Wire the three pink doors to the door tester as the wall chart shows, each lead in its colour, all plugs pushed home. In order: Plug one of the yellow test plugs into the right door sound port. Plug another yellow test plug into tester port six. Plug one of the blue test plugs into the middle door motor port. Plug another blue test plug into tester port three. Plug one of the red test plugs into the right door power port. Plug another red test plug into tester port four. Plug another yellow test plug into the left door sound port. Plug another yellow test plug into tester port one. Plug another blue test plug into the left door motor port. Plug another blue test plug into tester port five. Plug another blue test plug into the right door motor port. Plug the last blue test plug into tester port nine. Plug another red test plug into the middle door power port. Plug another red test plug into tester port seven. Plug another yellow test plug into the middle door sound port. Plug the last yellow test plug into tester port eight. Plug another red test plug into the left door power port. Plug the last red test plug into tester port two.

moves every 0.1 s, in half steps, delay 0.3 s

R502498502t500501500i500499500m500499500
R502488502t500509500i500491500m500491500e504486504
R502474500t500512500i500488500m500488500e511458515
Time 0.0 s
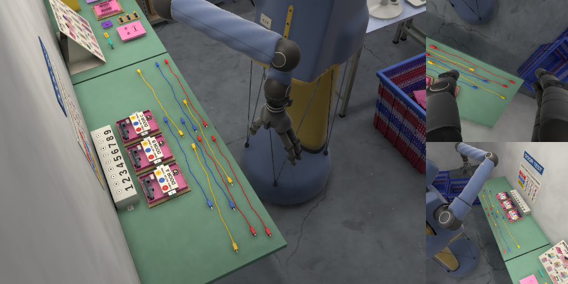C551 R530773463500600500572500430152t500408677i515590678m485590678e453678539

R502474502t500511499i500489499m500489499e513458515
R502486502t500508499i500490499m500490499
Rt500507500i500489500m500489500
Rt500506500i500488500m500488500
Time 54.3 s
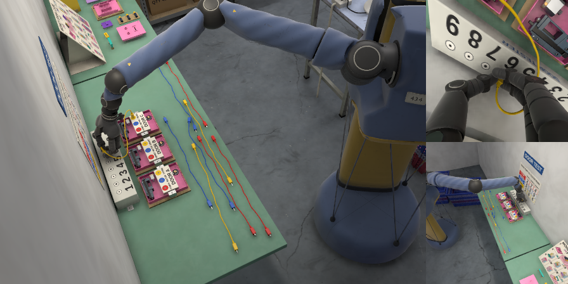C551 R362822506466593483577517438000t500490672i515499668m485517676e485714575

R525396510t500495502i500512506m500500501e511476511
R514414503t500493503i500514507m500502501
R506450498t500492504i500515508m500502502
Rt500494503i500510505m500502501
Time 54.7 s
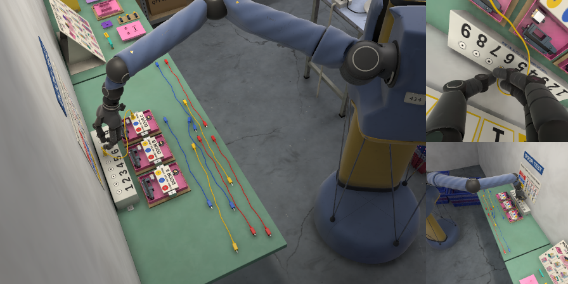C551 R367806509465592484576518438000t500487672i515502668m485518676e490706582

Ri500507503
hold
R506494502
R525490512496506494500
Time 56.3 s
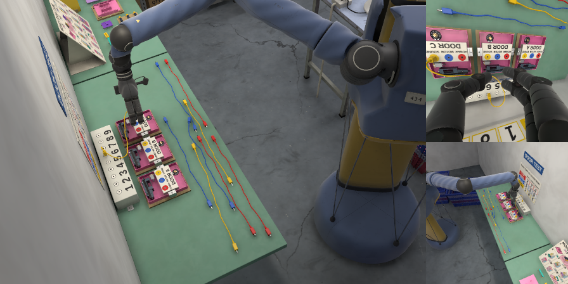C551 R402796525508593465530464412020t500478676i515521678m485520678e501699597

R572516534480536459500e525538548
R572520536481534457500e530518542
R572524536481534457500e535520546
R570528534480534459500e545538559
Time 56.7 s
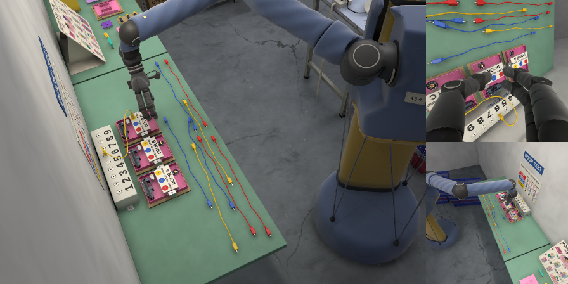C551 R417799532522582447494447415020t500478676i515521678m485520678e508706610

R570530534480536459500e554552565
R568534534480536459500e562562570
R566540534480536459500e568576572
R564550532480534459500e568588568
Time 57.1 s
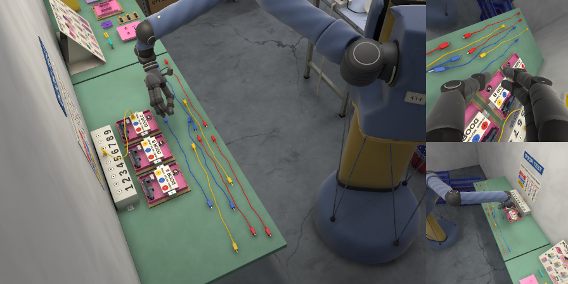C551 R432805539530565430457444429020t500478676i515521678m485520678e520712624

R562560530482532463500e571590558
R553574523489520477500
R541582515494508492500
R522572505
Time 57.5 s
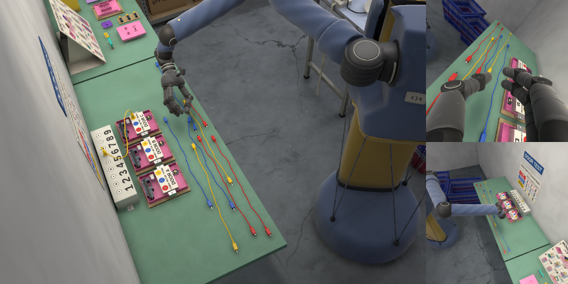C551 R446814546526545415425454452020t500478676i515521678m485520678e537729639

R508550502
R502524500
R502504498502500500500
hold
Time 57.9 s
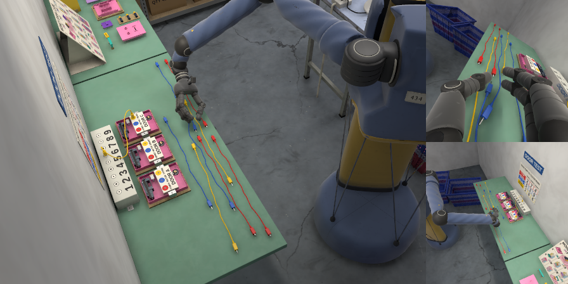C551 R452830549524539411419457459020t500478676i515521678m485520678e540739642

R502496498
hold
hold
R502498496
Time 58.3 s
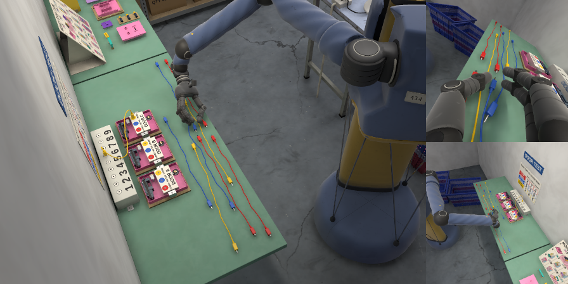C551 R452832550524540412419458459020t500478676i515521678m485520678e540739642

R500498494
hold
hold
hold
R500506500t500501500m500499500
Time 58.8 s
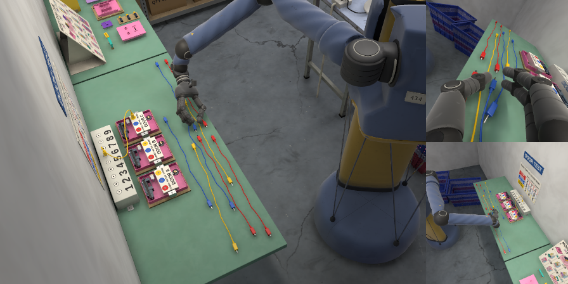C551 R452832549524540412419458459020t500478676i515521678m485520678e540739641

R500514500502498500500t500506498i500496499m500496499
R500518498t500502500i500499500m500499500
R500518498t500507498i500495499m500495499
R500514500t500499500i500500501m500500501
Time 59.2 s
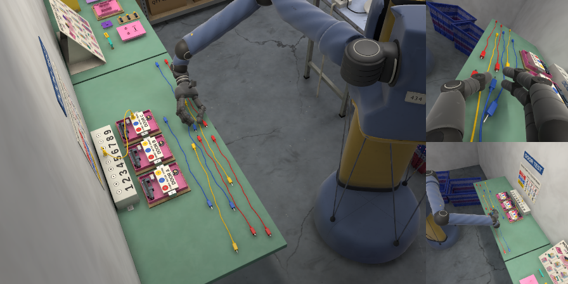C551 R452834549524541412419458458017t500480676i515520678m485519678e538739641

R502508498t500504499i500496499m500496499
R502506498t500497502i500501501m500502501
R502506498
Rt500496502
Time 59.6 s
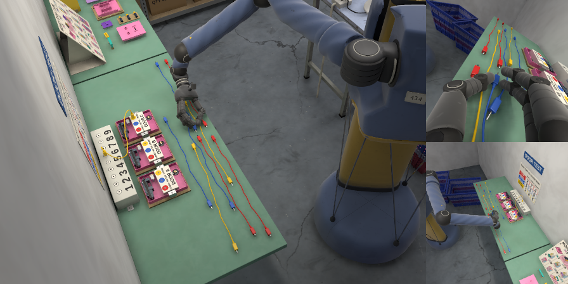C551 R452837550525541412419458458012t500483675i515517678m485517678e537740640

Rt500495501
Rt500494502
hold
Rt500498501i500509500m500495500
hold
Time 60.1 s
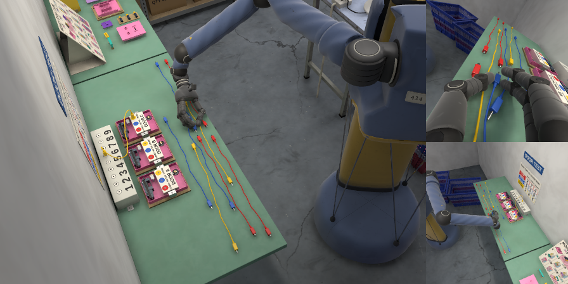C551 R452838550525541412419459458012t500484675i515518678m485518678e536741639

Rm500495500
hold
Rt500496502m500495499
Rt500494503m500494498
Rt500493504m500492498
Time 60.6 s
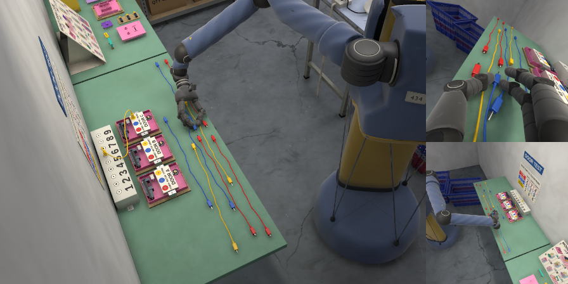C551 R452838550525541412419459458014t500484675i515526678m485515679e536741639

Rt500491504m500492497
Rt500490504
Rt500490503
Rt500490502m500495497
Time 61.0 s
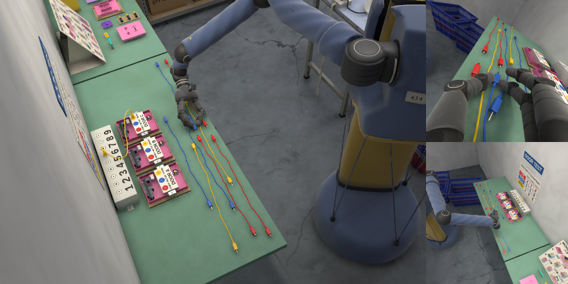C551 R452838550525541412419459458014t500483677i515527678m485512678e536741639

hold
hold
Rt500506500m500493496
Rt500521490m500485493
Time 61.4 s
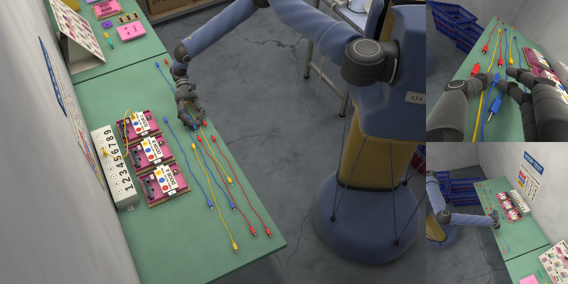C551 R451838550525541412419458458014t500482677i515527678m485511678e536741639

hold
Rm500483493
Rt500514493m500481492
Rt500512494m501480491
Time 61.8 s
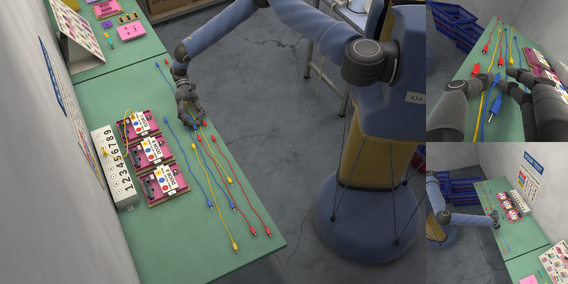C551 R452838550525541412419459458010t500487675i515527678m485512677e536741640

Rm501480491
hold
hold
R500480496502498502500
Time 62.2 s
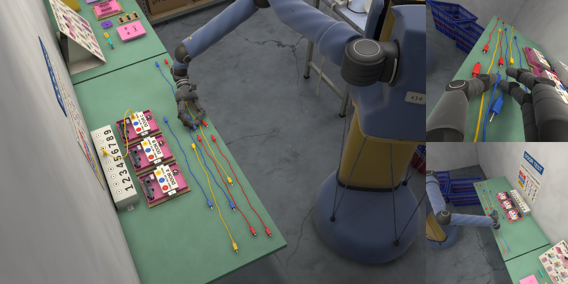C551 R452838550525541412419458458009t500489674i515527678m485514678e537741640

R498458494504494508500
R495444490509484521500
R489440485512476531500
R485444479516470535500e452406457
R481450477518468539500e455416453
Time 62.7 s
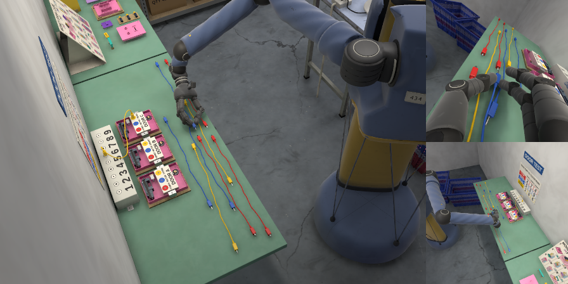C551 R451832549526546415425454452009t500489674i515527678m485514678e536732639

R477452475518466541500e457414449
R476454472518466541500e459402441
R474458470518466541500e464402438
R472460468517466543500e470414440
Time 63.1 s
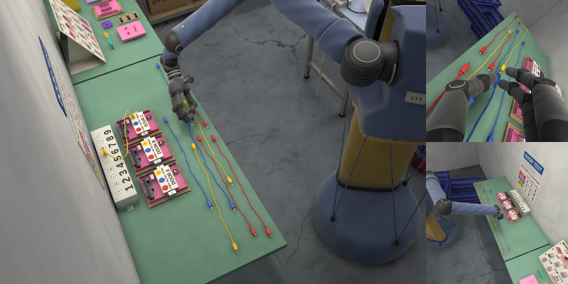C551 R447821545529564428454443431009t500489674i515527678m485514678e528711630

R470462468517466543500
R468466468517466543500
R466470466517466543500
R466472466517466543500
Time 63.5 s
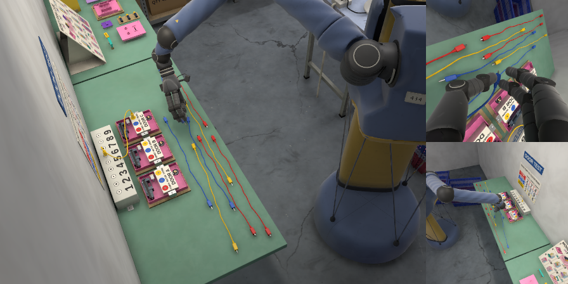C551 R440814539522580445492445417009t500489674i515527678m485514678e524690618

R464476464517466543500
R462480464517468543500
R462484464517468543500
R462486466517466543500
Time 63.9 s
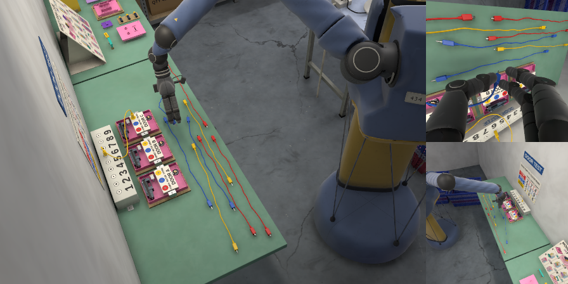C551 R432809532507591460530460414009t500489674i515527678m485514678e521675607

R462490466517466543500
R462496464517466545500
R458504463517468545500
R456514463516470541500
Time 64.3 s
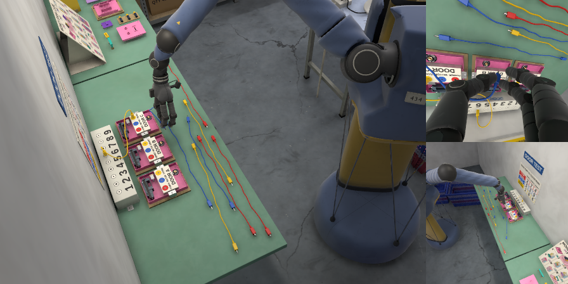C551 R422807525487595472561485422009t500489674i515527678m485514678e520666597

R452536463510480529500
R452558465
R465560478500498504500
R483546491
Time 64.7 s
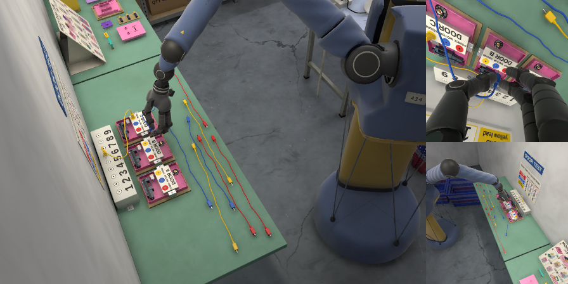C551 R412810517466591477576512436009t500489674i515527678m485514678e514666590

R498522498
hold
hold
hold
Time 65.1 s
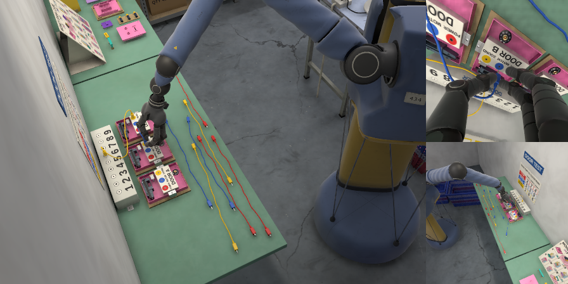C551 R407821514465591477577513437009t500489674i515527678m485514678e507673586

hold
hold
R502498502
hold
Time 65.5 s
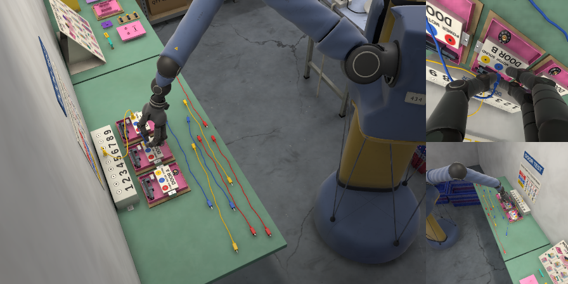C551 R407821514465591477577514437009t500489674i515527678m485514678e507673587

R502496502
hold
hold
hold
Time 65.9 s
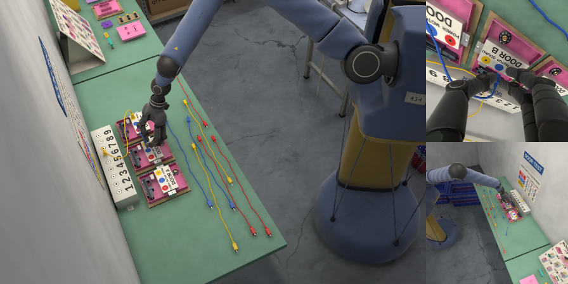C551 R407821514465591477577514437009t500489674i515527678m485514678e507673587

Ri500490499
Ri500485495
Ri500485495
Ri500485494
Ri500487494
Ri500488495
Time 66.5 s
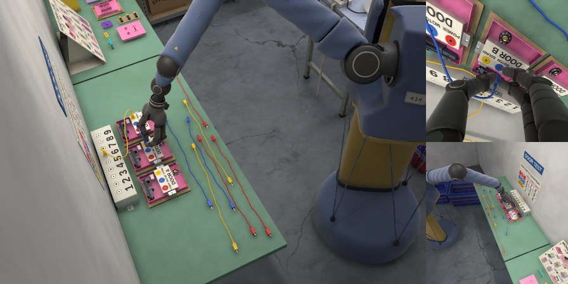C551 R407821514465591477577514437003t500489674i515514674m485514678e507673587

Ri500490496
hold
hold
hold
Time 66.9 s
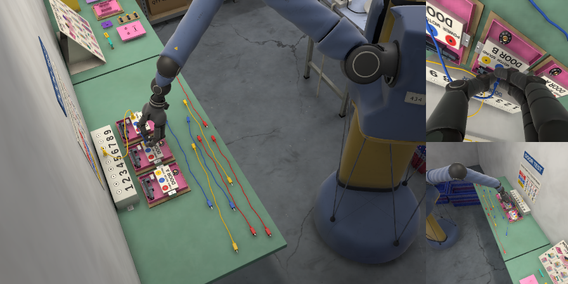C551 R407821514465591477577514437000t500489674i515501669m485514678e507673587

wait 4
R504502498
R504508498498500502500
R504510500
R502506500
R500504498
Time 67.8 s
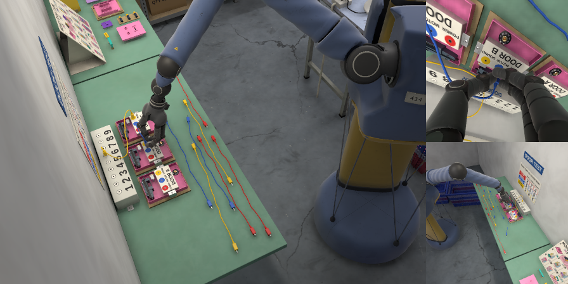C551 R407822514465591477576514437000t500489674i515500669m485514678e507674587

R500504498
R500504498
R498504498
R500508500
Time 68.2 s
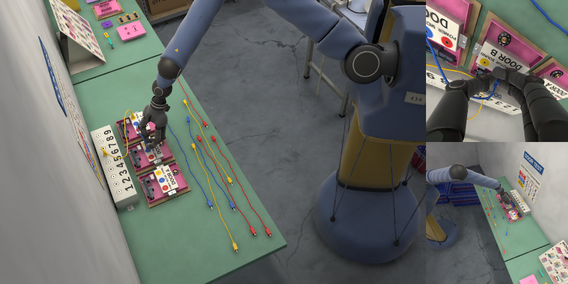C551 R407824514464590476576513437000t500489674i515500669m485514678e506675587

R500508500
R502504500
hold
R502502500
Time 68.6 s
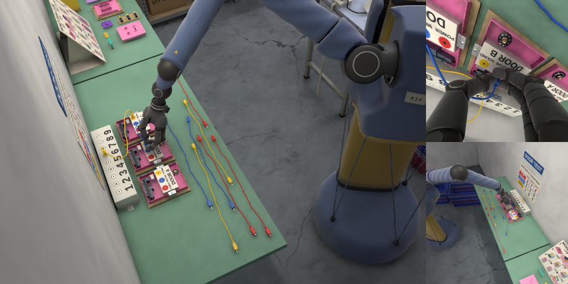C551 R406826514464590476576513437000t500489674i515500669m485514678e506676587

hold
hold
R502504500
R502508500
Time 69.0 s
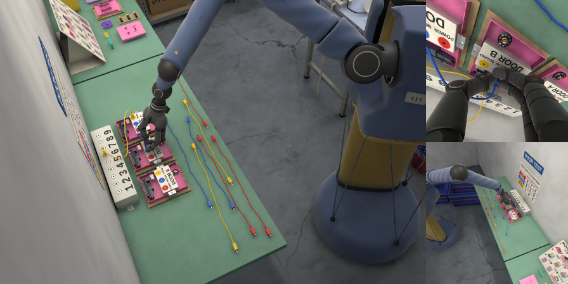C551 R406826514464590476576513437000t500489674i515500669m485514678e505676587

R500510498
R500510498
R500512500
R500514500
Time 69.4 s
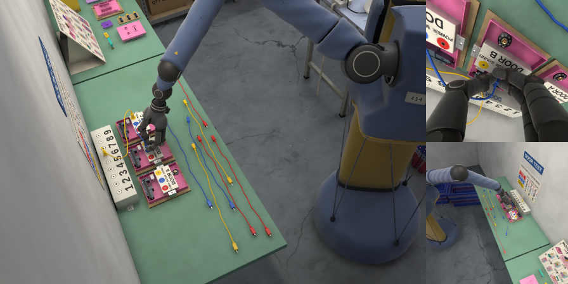C551 R406827514464590476576513437000t500489674i515500669m485513678e505677587

R500516498
R500518498
R500520498
R500518498
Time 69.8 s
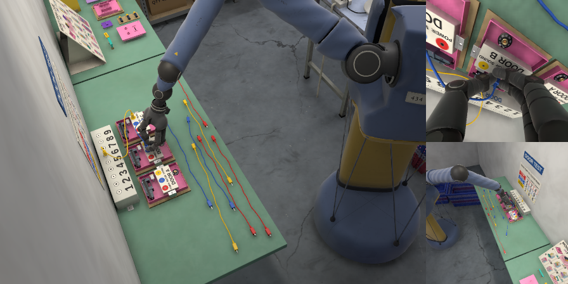C551 R406828514464590476576514437000t500489673i515500669m485513677e504678586

hold
hold
R502504498t500509496i500497498m500485494
R504492500500500500500t500503499i500499500m500495499
